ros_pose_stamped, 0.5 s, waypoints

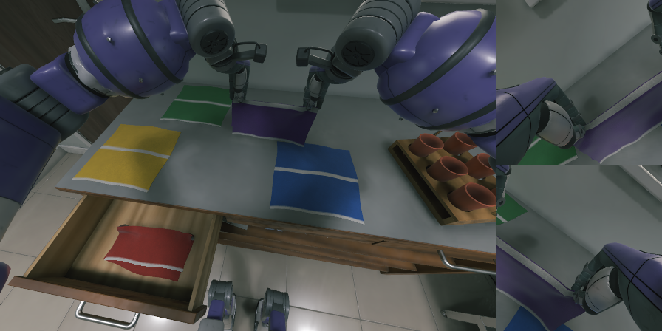R 567 -96 952, 1 0 -100, 100 2 1, 0, tips 14 48 121, 21 59 126, 3 56 124, -12 53 122. L 574 86 953, 1 0 -100, -100 10 -1, 0, tips 14 -48 121, 18 -59 126, 3 -55 124, -13 -51 121. Base. Head 8 56. Camera 177 10 1226, 55 8 -83, 14 -99 0
right_pose: {position: {x: 0.5674, y: -0.0960, z: 0.9521}, orientation: {x: 0.699, y: 0.716, z: 0.004, w: 0.002}}
right_gripper: {position: 0.0000}
right_thumb: {thumb_x: 0.0145, thumb_y: 0.0480, thumb_z: 0.1208}
right_index: {index_x: 0.0205, index_y: 0.0593, index_z: 0.1257}
right_middle: {middle_x: 0.0035, middle_y: 0.0563, middle_z: 0.1241}
right_ring: {ring_x: -0.0125, ring_y: 0.0526, ring_z: 0.1221}
left_pose: {position: {x: 0.5741, y: 0.0860, z: 0.9531}, orientation: {x: -0.672, y: 0.741, z: -0.005, w: 0.002}}
left_gripper: {position: 0.0000}
left_thumb: {thumb_x: 0.0139, thumb_y: -0.0478, thumb_z: 0.1210}
left_index: {index_x: 0.0177, index_y: -0.0590, index_z: 0.1258}
left_middle: {middle_x: 0.0032, middle_y: -0.0549, middle_z: 0.1237}
left_ring: {ring_x: -0.0125, ring_y: -0.0513, ring_z: 0.1213}
base: {forward: 0.0000, left: 0.0000, turn_left: 0.000}
head: {pan: 0.140, tilt: 0.978}

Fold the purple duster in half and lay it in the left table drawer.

right_pose: {position: {x: 0.5687, y: -0.0971, z: 0.9515}, orientation: {x: 0.700, y: 0.715, z: 0.004, w: 0.003}}
right_thumb: {thumb_x: 0.0185, thumb_y: 0.0683, thumb_z: 0.1097}
right_index: {index_x: 0.0198, index_y: 0.0398, index_z: 0.1173}
right_middle: {middle_x: 0.0042, middle_y: 0.0493, middle_z: 0.1210}
right_ring: {ring_x: -0.0125, ring_y: 0.0538, ring_z: 0.1221}
left_pose: {position: {x: 0.5750, y: 0.0873, z: 0.9527}, orientation: {x: -0.670, y: 0.742, z: -0.006, w: 0.005}}
left_thumb: {thumb_x: 0.0190, thumb_y: -0.0696, thumb_z: 0.1092}
left_index: {index_x: 0.0198, index_y: -0.0384, index_z: 0.1173}
left_middle: {middle_x: 0.0046, middle_y: -0.0490, middle_z: 0.1209}
left_ring: {ring_x: -0.0126, ring_y: -0.0526, ring_z: 0.1213}
base: {forward: -0.0005, left: 0.0002, turn_left: 0.000}
head: {pan: 0.139, tilt: 0.976}
